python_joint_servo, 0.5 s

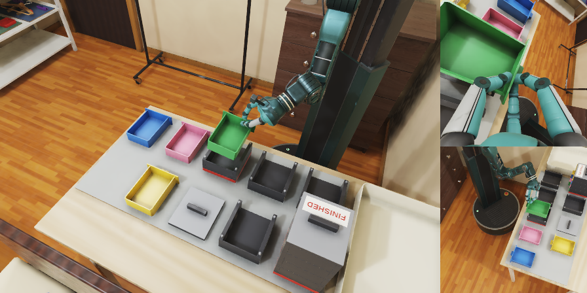R joints -34 9 127 -33 -84 150, 483 73 155, 43 -57 -70, -82 -57 -4, 0, tips 0 -11 153, 5 3 150, -6 3 151. Torso joints 691. Base. Camera 947 693 900, -33 -57 -76, -87 49 1
arm.servo_j([-0.589, 0.152, 2.209, -0.568, -1.459, 2.625])
arm.gripper.move(0.000)
arm.move_thumb(0.000, -0.011, 0.153)
arm.move_index(0.005, 0.003, 0.150)
arm.move_middle(-0.006, 0.003, 0.151)
torso.move(0.691)
base.move(0.000, 0.000, 0.000)

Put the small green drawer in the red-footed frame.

arm.servo_j([-0.600, 0.110, 2.170, -0.591, -1.379, 2.679])
arm.gripper.move(0.023)
arm.move_thumb(0.000, 0.015, 0.136)
arm.move_index(-0.019, -0.011, 0.130)
arm.move_middle(0.020, -0.012, 0.129)
base.move(0.000, 0.000, -0.001)
